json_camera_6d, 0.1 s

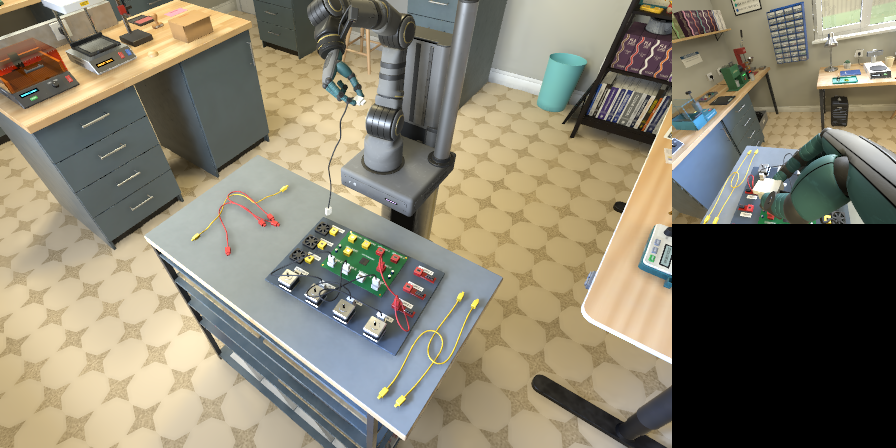R 42 -278 896, 70 70 13, -64 70 -31, 6, tips 14 25 104, 13 50 105, 6 38 52. Base. Camera 1758, -5 -68 -73
{"arm": {"position": [0.042, -0.278, 0.896], "rotation": [0.310, -0.137, -0.941, -0.642, 0.700, -0.313], "gripper": 0.006, "thumb": [0.014, 0.025, 0.104], "index": [0.013, 0.050, 0.105], "middle": [0.006, 0.038, 0.052]}, "base": [0.000, 0.000, 0.000]}

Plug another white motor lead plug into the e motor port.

{"arm": {"position": [0.084, -0.264, 0.882], "rotation": [0.359, -0.163, -0.919, -0.568, 0.743, -0.353], "gripper": 0.000, "thumb": [0.015, 0.045, 0.097], "index": [0.017, 0.031, 0.097], "middle": [0.006, 0.037, 0.053]}, "base": [0.000, 0.000, 0.000]}
